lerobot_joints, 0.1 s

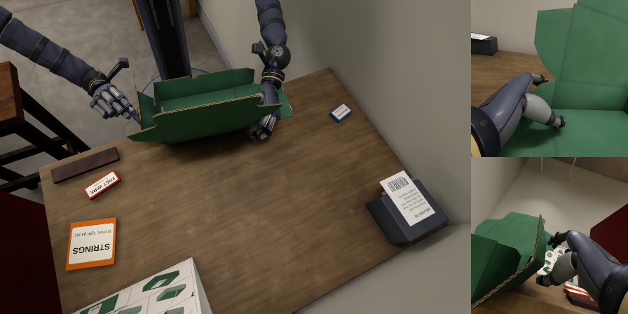R joints 12 45 -77 82 68 76 -15, 438 -192 79, 87 42 -26, 32 -7 94, 76, tips 15 2 125, 24 92 125, 6 92 125, -10 40 66, -22 39 59. L joints 4 14 -18 77 88 -23 -24, 540 84 17, 21 -79 -58, -97 -9 -23, 68, tips 24 -5 123, 24 -88 125, 7 -88 125, -10 -41 66, -21 -39 59. Torso joints 803. Base. Camera 844 -111 631, -35 19 -92, 39 92 5
{"right_j1.pos": 11.6, "right_j2.pos": 45.2, "right_j3.pos": -77.0, "right_j4.pos": 82.4, "right_j5.pos": 68.1, "right_j6.pos": 75.8, "right_j7.pos": -15.1, "right_grip.pos": 79, "right_thumb_x.pos": 15.1, "right_thumb_y.pos": 1.5, "right_thumb_z.pos": 124.7, "right_index_x.pos": 23.7, "right_index_y.pos": 92.0, "right_index_z.pos": 125.2, "right_middle_x.pos": 6.5, "right_middle_y.pos": 92.2, "right_middle_z.pos": 125.1, "right_ring_x.pos": -9.9, "right_ring_y.pos": 40.0, "right_ring_z.pos": 66.3, "right_little_x.pos": -21.7, "right_little_y.pos": 39.1, "right_little_z.pos": 59.2, "left_j1.pos": 3.9, "left_j2.pos": 14.4, "left_j3.pos": -17.5, "left_j4.pos": 76.9, "left_j5.pos": 88.1, "left_j6.pos": -23.5, "left_j7.pos": -23.7, "left_grip.pos": 71, "left_thumb_x.pos": 24.4, "left_thumb_y.pos": -4.7, "left_thumb_z.pos": 122.9, "left_index_x.pos": 24.2, "left_index_y.pos": -87.6, "left_index_z.pos": 125.0, "left_middle_x.pos": 6.6, "left_middle_y.pos": -88.2, "left_middle_z.pos": 125.4, "left_ring_x.pos": -9.7, "left_ring_y.pos": -40.6, "left_ring_z.pos": 66.4, "left_little_x.pos": -21.4, "left_little_y.pos": -39.1, "left_little_z.pos": 59.5, "t1.pos": 802.9, "forward.pos": 0.0, "left.pos": 0.0, "turn_left.pos": 0.0}

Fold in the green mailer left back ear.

{"right_j1.pos": 10.6, "right_j2.pos": 45.4, "right_j3.pos": -76.7, "right_j4.pos": 83.7, "right_j5.pos": 68.7, "right_j6.pos": 75.8, "right_j7.pos": -16.6, "right_grip.pos": 72, "right_thumb_x.pos": 15.1, "right_thumb_y.pos": 4.5, "right_thumb_z.pos": 124.7, "right_index_x.pos": 23.7, "right_index_y.pos": 89.0, "right_index_z.pos": 125.2, "right_middle_x.pos": 6.5, "right_middle_y.pos": 90.2, "right_middle_z.pos": 125.1, "right_ring_x.pos": -9.9, "right_ring_y.pos": 40.0, "right_ring_z.pos": 65.4, "right_little_x.pos": -21.1, "right_little_y.pos": 39.1, "right_little_z.pos": 58.6, "left_j1.pos": 3.5, "left_j2.pos": 15.2, "left_j3.pos": -20.0, "left_j4.pos": 77.9, "left_j5.pos": 80.4, "left_j6.pos": -21.2, "left_j7.pos": -17.2, "left_grip.pos": 68, "left_thumb_x.pos": 14.5, "left_thumb_y.pos": -6.0, "left_thumb_z.pos": 124.0, "left_index_x.pos": 23.6, "left_index_y.pos": -84.5, "left_index_z.pos": 125.0, "left_middle_x.pos": 6.6, "left_middle_y.pos": -84.6, "left_middle_z.pos": 125.5, "left_ring_x.pos": -9.8, "left_ring_y.pos": -40.6, "left_ring_z.pos": 66.5, "left_little_x.pos": -21.3, "left_little_y.pos": -39.1, "left_little_z.pos": 59.3, "t1.pos": 802.3, "forward.pos": 0.0, "left.pos": 0.0, "turn_left.pos": 0.0}
